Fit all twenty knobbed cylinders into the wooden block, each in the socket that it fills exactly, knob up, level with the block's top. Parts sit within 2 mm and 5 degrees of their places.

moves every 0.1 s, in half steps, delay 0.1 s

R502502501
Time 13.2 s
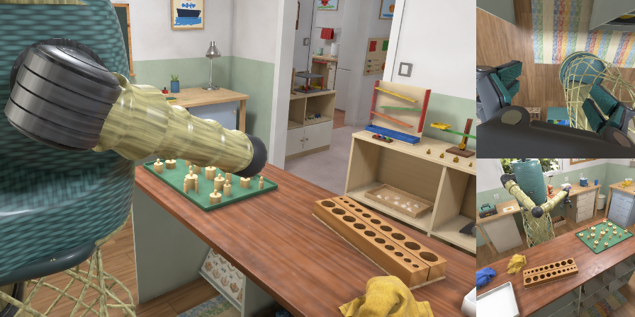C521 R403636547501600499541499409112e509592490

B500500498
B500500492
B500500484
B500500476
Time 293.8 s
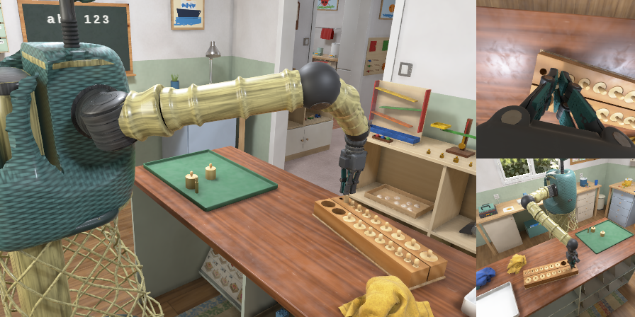C521 R607655583500600500543500410005e551546494

R502514501
R502514504
R502514504
R502516501
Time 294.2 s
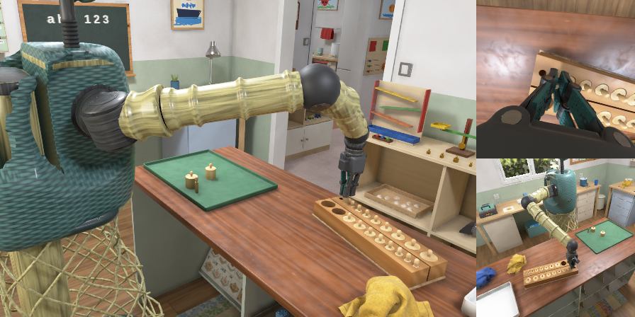C521 R607658583500600500543500410005e551547495

R502516501
R502514501
R502514501
R502514501
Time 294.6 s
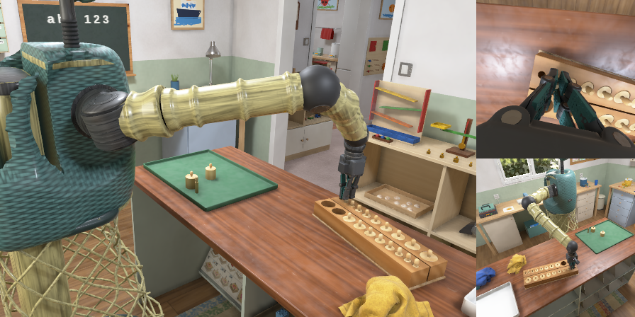C521 R607660583500600500543500410005e551548495

R503514503
R502514504
R500514503
hold
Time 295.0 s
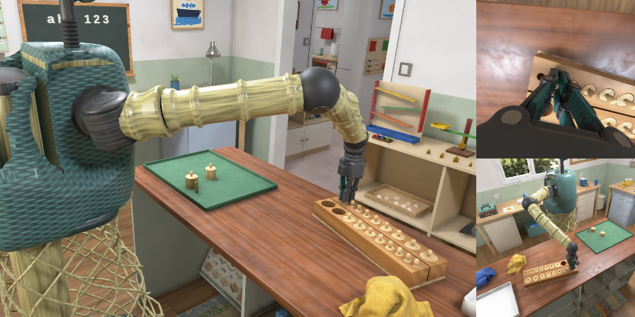C521 R607662583500600500543499410005e551549496

R502508501
hold
hold
R503504503
hold
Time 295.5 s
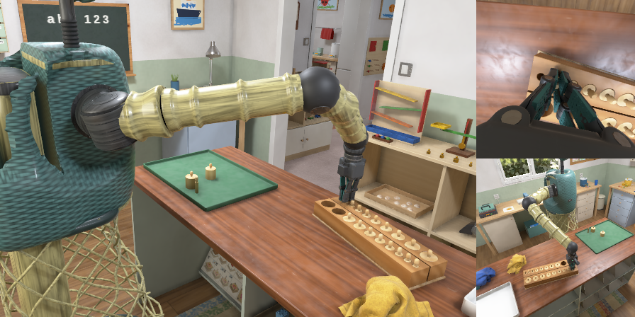C521 R607662583500600500543500410005e551549496

hold
R500504503
hold
hold
hold
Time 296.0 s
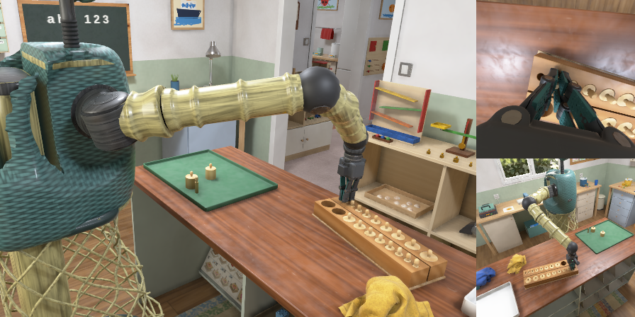C521 R607662583500600500543500410005e551549496

hold
R503504503499500502518
hold
R502504501500500500500
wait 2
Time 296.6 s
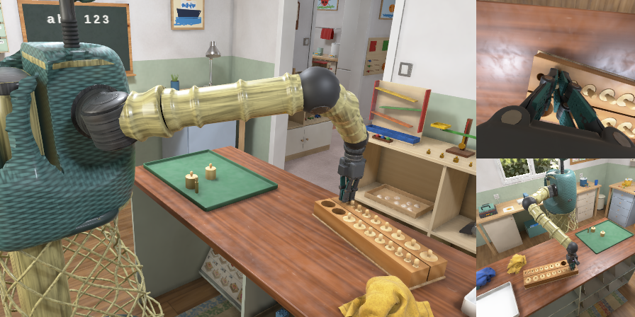C521 R607662583500600500543500410005e551549496

hold
hold
hold
R502502504
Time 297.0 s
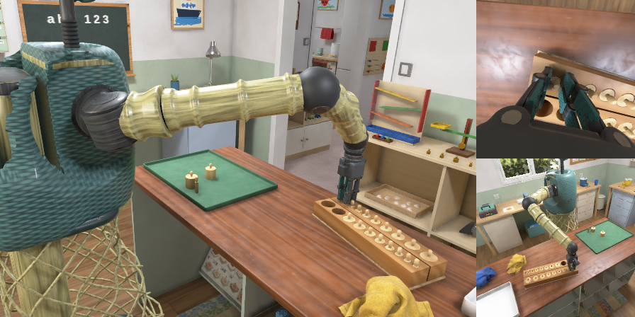C521 R607662583500600500543500410024e551549496

hold
hold
R502502501
R502490501
R502476501
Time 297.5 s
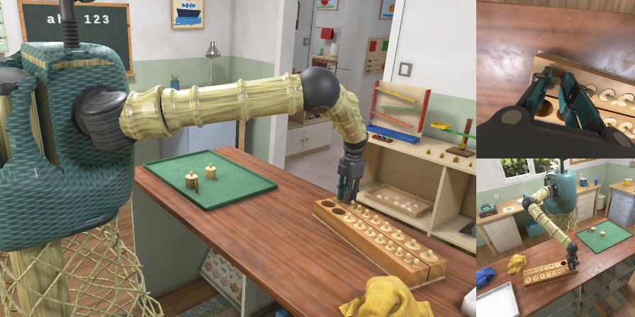C521 R607662583500600500543500410024e551548496

R490460505
R475454507
R451468516e488458465
R425486522e488460471
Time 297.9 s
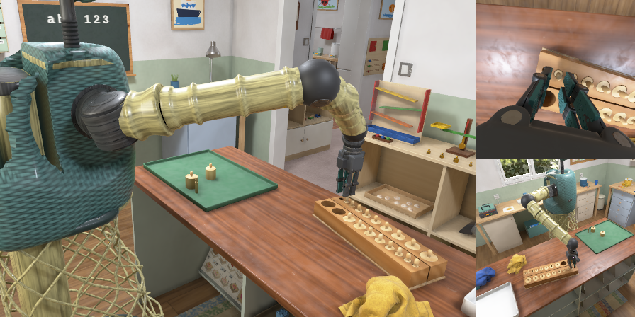C521 R604654583500600500543500410024e550543494

R410498527e489462479
R403502529500498500500e489462485
R398504528e489464491
R397502527e489462498
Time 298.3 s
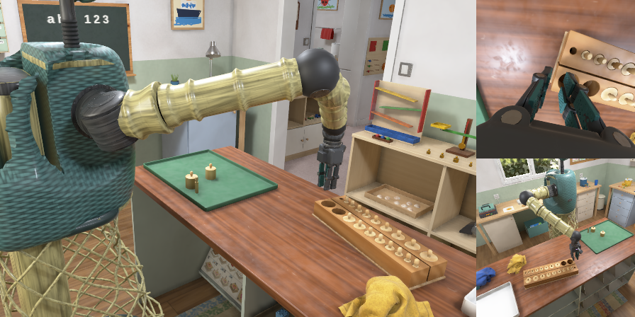C521 R582652589501600500543500410024e548535493

R398502528e487462502
R398504528e488464508
R398504528e488466514
R398504528e489468519
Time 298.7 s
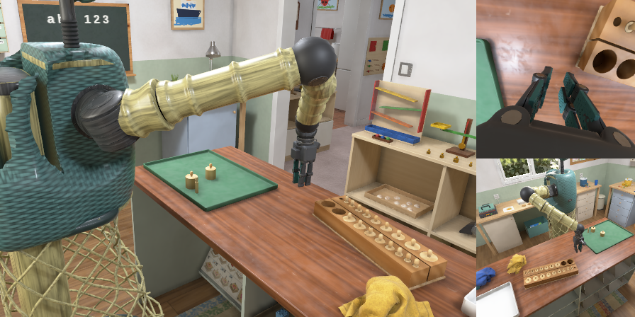C521 R559652595501600500543500410024e546529498

R398502528e489470525
R398502528e488470529
R400504529e487470533
R398504528e484470539
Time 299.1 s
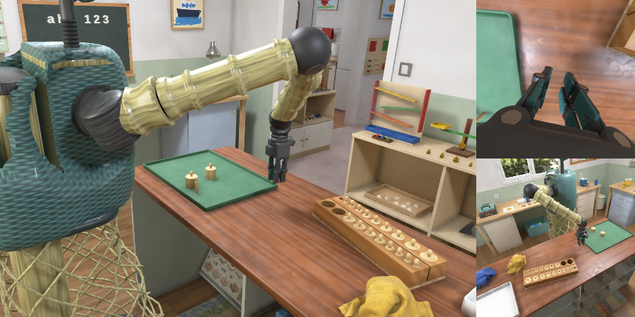C521 R539652600501600500543500410024e545526504

R398502528499500502500e483470546
R398502528e482472551
R398504528e478472555
R398504528e477474560
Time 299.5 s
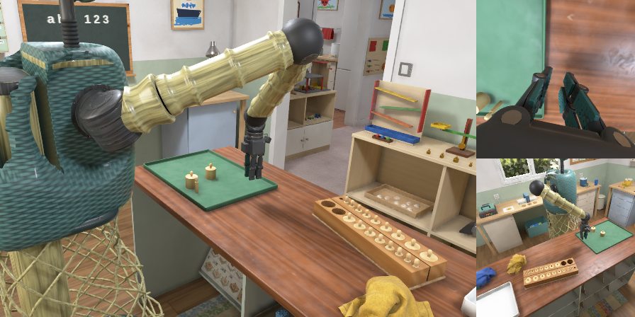C521 R516652606501600500543499410024e541521517

R400504529e474476563
R398506528e471476567
R398506528e468480570
R401506528e465480573
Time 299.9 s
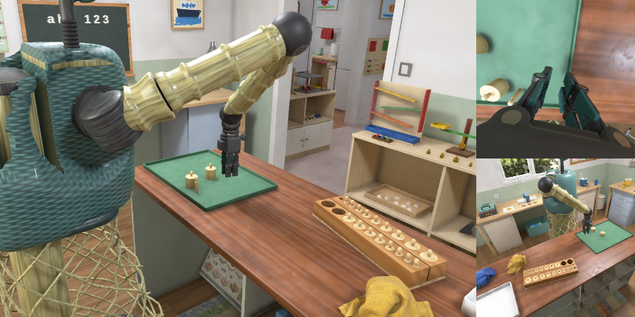C521 R490652613501600500543499410024e534517537

R405510526e464484575
R412512524e462486571
R426514521e466492560
R443516517e472496550
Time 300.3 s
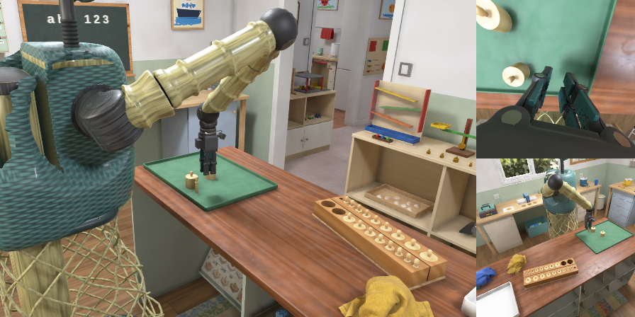C521 R469654618500600499543499410024e527517553

R463516512e480496535
R479516508e486496522
R492510503e489492509
Re493490502
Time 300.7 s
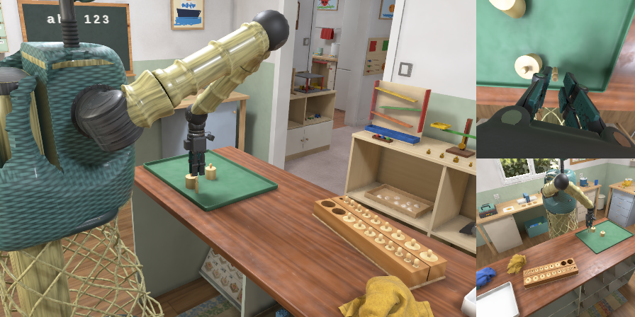C521 R462657620500600499543499410024e525518559

hold
hold
R503512503
R503518503
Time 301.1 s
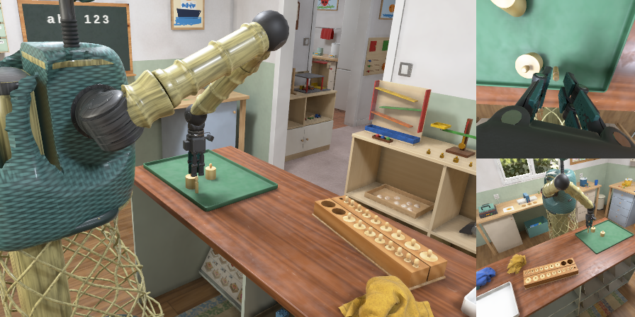C521 R461657620500600500543500410024e525519559

R502526501
R502530501e497510513
R502528501
R503520503
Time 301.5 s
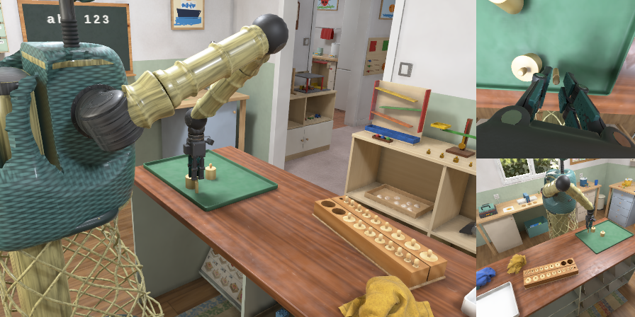C521 R461661620500600499543500410024e525522561

R502512501
hold
hold
hold
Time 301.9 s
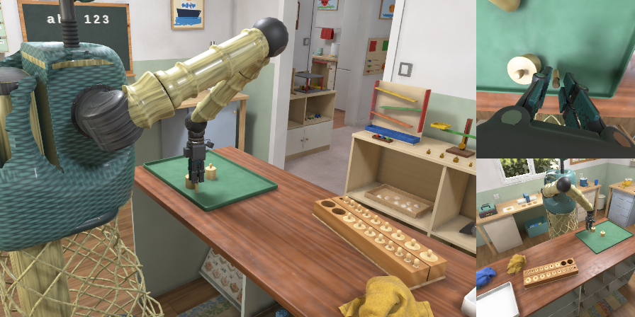C521 R462664620500600500543500410024e525523562

R502502504500500500476
hold
hold
hold
hold
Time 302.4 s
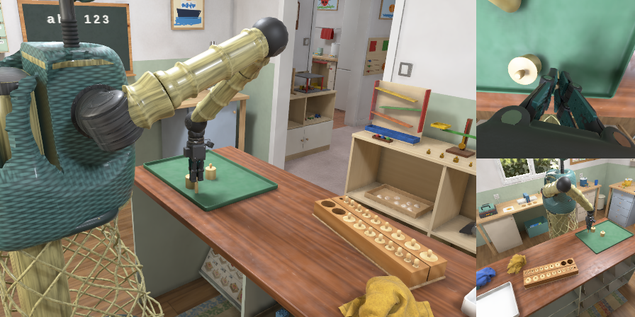C521 R462664620500600500543500410006e525523562

hold
R502494501
R503480500
R513462498e498462469
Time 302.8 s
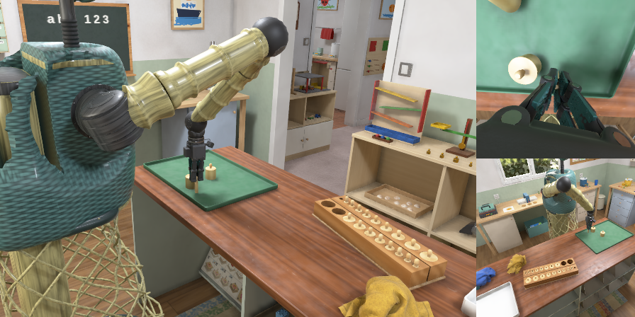C521 R462663620500600500543500410006e525522562

R528442495e506454447
R552436489e515452425
R576444486e521460412
R591458484e525472408
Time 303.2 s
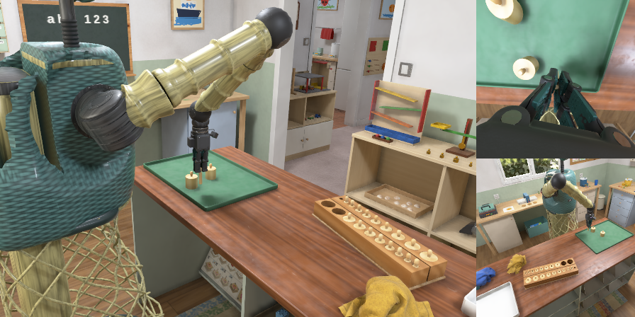C521 R470649618500600500543500410006e529514546

R598470482e525480408
R601480479e524490412
R602486480e520492416
R604492482e517498422
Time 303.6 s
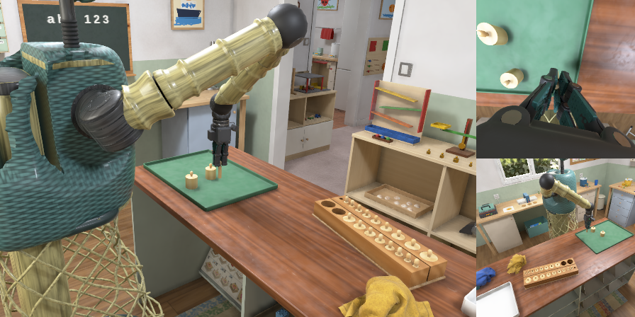C521 R492642613500600500543500410006e536514526

R604496482e516502427
R604500482e515506431
R604502482e513506434
R605502480e510508437
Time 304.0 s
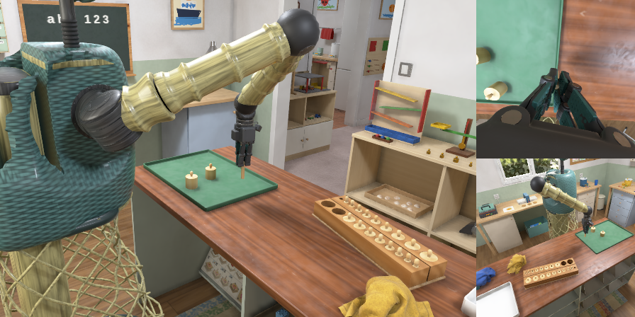C521 R514641609500600500543500410006e541518512

R605502480e509508438
R605504480e508510446
R605504480e507510450
R604504482e505510451
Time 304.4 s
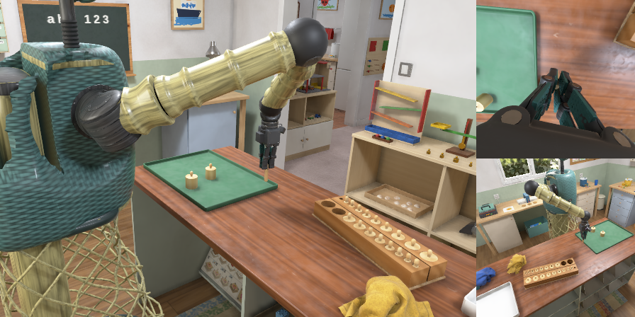C521 R538641603500600500543500410006e544523502

R604504482e506514457
R605504480
R605504480
R602506480500500500500e504514469
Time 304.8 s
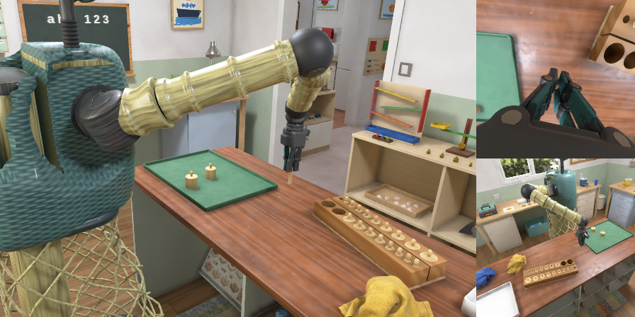C521 R561641598500600500543500410006e546528496

R604506482e505518470
R606506481e505518476
R604508482e505514483
R597510484e503514487
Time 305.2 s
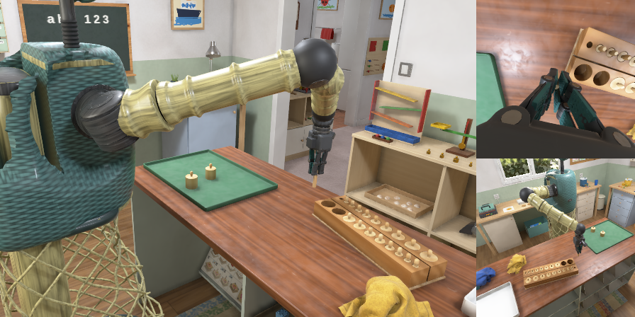C521 R581641594499600500543500410006e547533494

R588512484e504514490
R571516488e502510489
R552522492
R532526496
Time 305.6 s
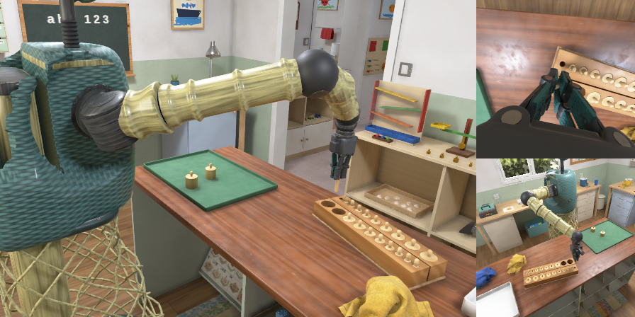C521 R600643590499600500543500410006e549539495

R513528501
R503522503
hold
hold
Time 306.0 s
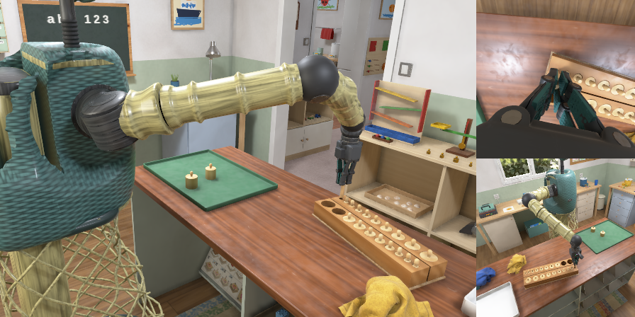C521 R604648589500600500543500410006e550542497

hold
R502504504
R502508504
R502510504
R503512503
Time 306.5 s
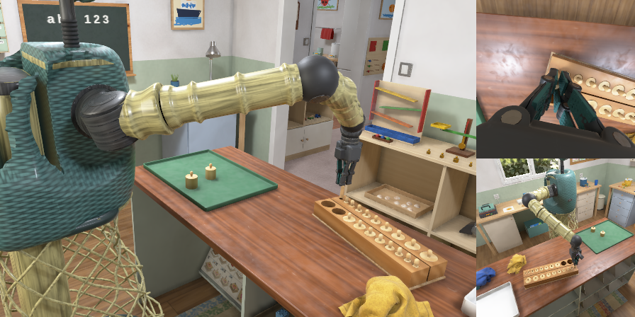C521 R604649589500600500543500410006e550543498

R502512501
R502512501
R500510503
R502510504
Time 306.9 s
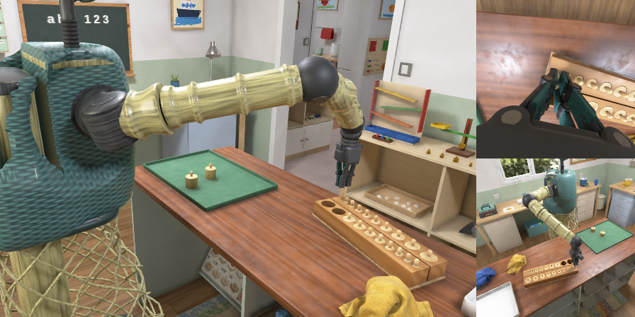C521 R604651589500600500543500410006e550543498

R503512503
R502512501
R502512501
R502514501
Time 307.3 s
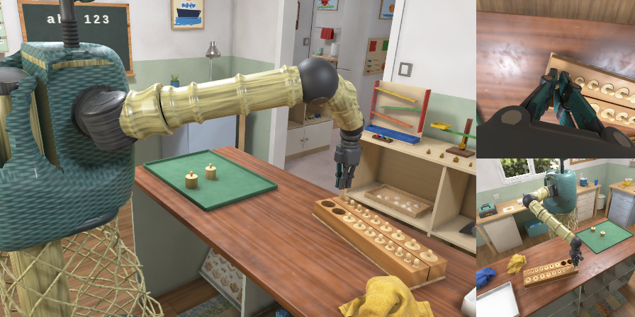C521 R604652589500600500543500410006e550544498

R502514504
R502514504
R502514501
R502514501
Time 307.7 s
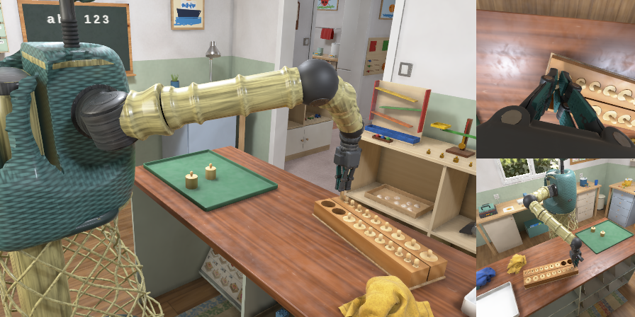C521 R604655589500600500543500410006e551545499

R502514501
R503514503
R503514503
R502514501
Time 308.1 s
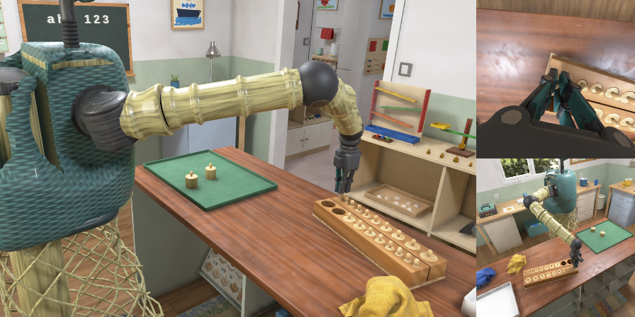C521 R604657589500600500543500410006e551546500

R500514503
R500514503
R502514501
R502514501
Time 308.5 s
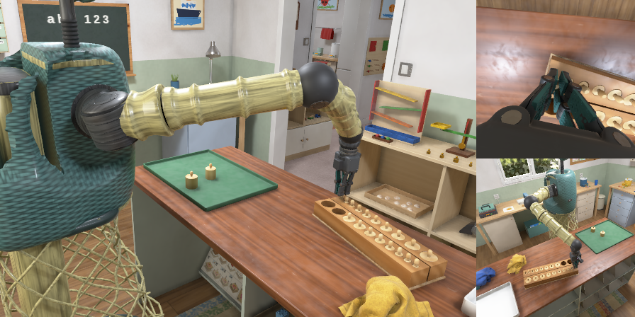C521 R604660589500600500543500410006e551547500

R503514503
R503512503
R503512503
R500514503
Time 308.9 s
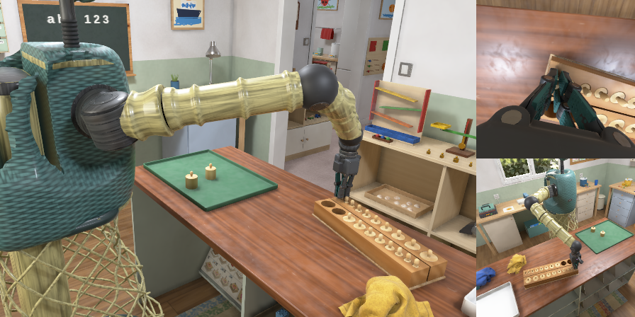C521 R604662589500600500543500410006e551548501

R500512503
hold
hold
R503504503500500500500
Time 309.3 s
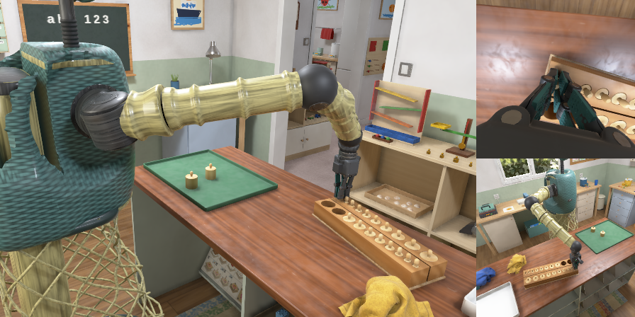C521 R604662589501600500543500410006e551548501

hold
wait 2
R500506503500500500510
hold
R503504503
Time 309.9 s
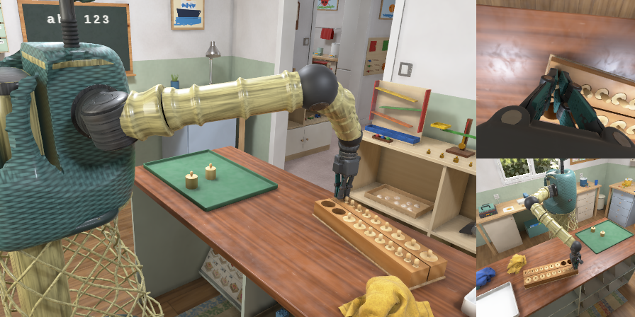C521 R604663589500600500543500410011e551548501

hold
hold
hold
R502490501
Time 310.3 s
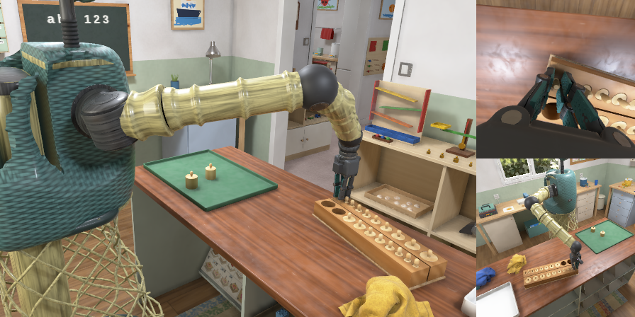C521 R604663589501600500543500410016e551548501

R502474501
R499450504
R492436506e489452470
R478446513e490456472
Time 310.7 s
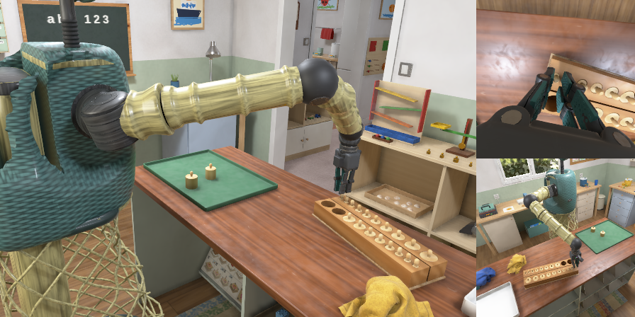C521 R603654589501600500543500410016e550544500

R462468522e490462484
R439488537e490462496
R418500548499500502500e490464505
R409502553e489464512
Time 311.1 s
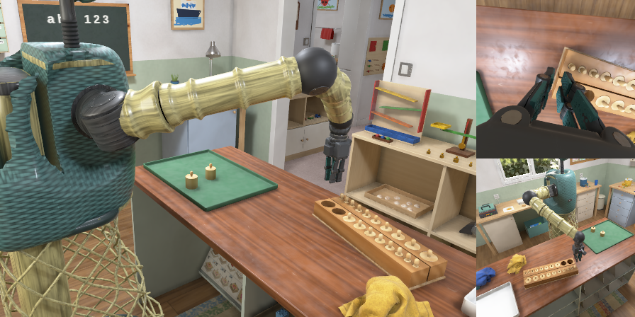C521 R590647597500600500543500410016e548536501

R404502555e488464516
R406504553e487466521
R407504552e488466526
R406504553e486466531
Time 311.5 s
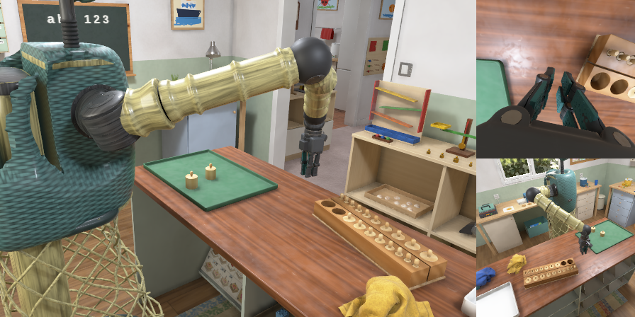C521 R571647607501600500543500410016e547533507

R406502553e485468535
R406504553e483468538
R406504553e482470542
R406504553e480472547
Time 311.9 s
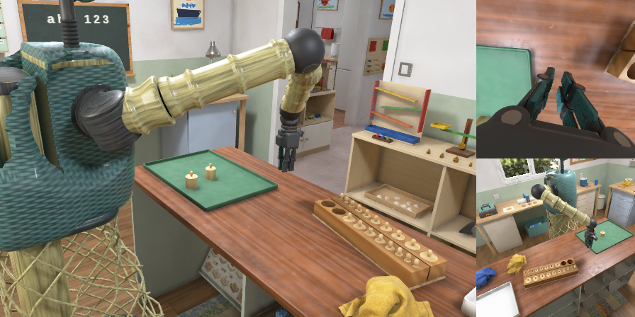C521 R549647618500600500543500410016e544528517

R406502553e479472548
R406502553e475472553
R406504553e473472556
R406504553e471474557
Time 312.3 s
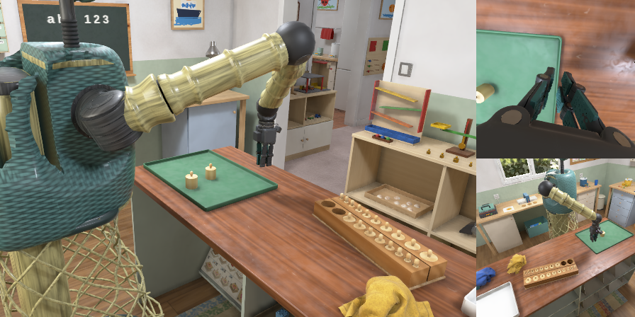C521 R525647631500600500543500410016e538524534

R406502553e469476560
R407504552e466476560
R407504552e462478562
R406502553e459480565
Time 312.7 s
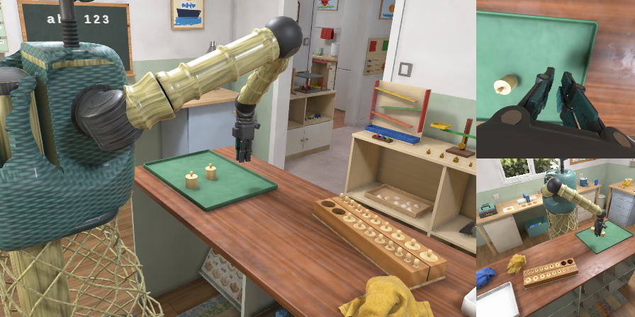C521 R504647642500600500543500410016e531521550

R407502554e456482565
R409504553e455482564
R411504550e453484560
R423506542e457486553
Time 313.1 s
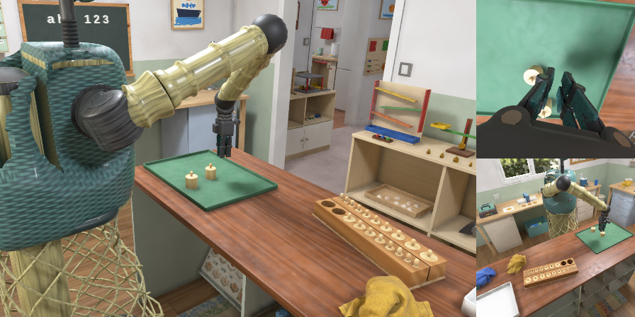C521 R486647652500600500543500410016e524521562

R438514534e465492543
R461530524e474502536
R480546514e483510528
R493544508e491508516
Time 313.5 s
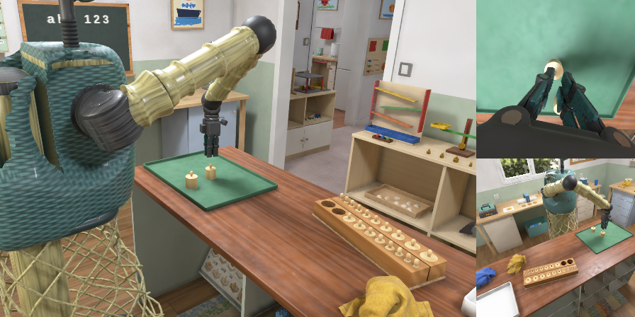C521 R474652659500600500543500410016e517522573

R499532504e493500508
R502516501
R502506501500502500500
hold
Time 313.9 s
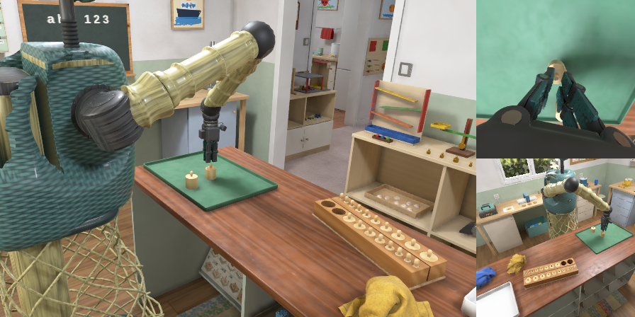C521 R473657659500600500543500410016e517526576

R502504501
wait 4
R502504501
hold
hold
R504510501500500500508
R506518502
